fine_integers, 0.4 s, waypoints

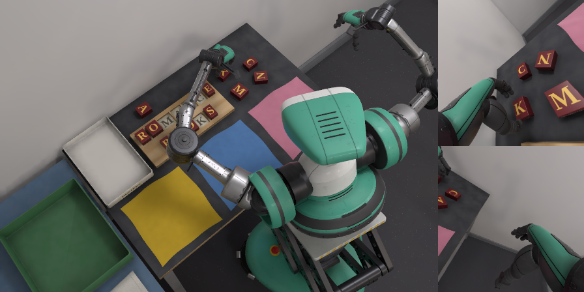R 496 -348 180, 0 0 -100, 100 0 0, 96, tips 15 -12 123, 21 106 124, 4 106 125, -13 107 122, -28 104 102. L 673 59 54, 18 9 -98, -47 89 0, 60, tips 15 -9 124, 23 -84 125, 6 -84 126, -10 -41 66, -21 -39 59. Base. Camera -265 517 1520, 40 -18 -90, -47 -88 -4
49553,-34828,17983,-22208,-22215,1,9600,1493,-1202,12307,2112,10564,12424,394,10632,12533,-1255,10667,12163,-2816,10435,10223,67287,5909,5429,-7059,28575,679,5976,1519,-950,12423,2336,-8407,12523,595,-8445,12551,-1010,-4071,6633,-2118,-3942,5920,0,0,0

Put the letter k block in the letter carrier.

49534,-34822,17954,-22210,-22212,11,9600,1492,-1200,12307,2112,10562,12425,393,10631,12533,-1256,10666,12164,-2816,10434,10224,67287,5964,5035,-5437,29007,501,6017,1444,-973,12420,2334,-8342,12523,593,-8464,12554,-1012,-4069,6636,-2089,-3947,5931,3,-4,0
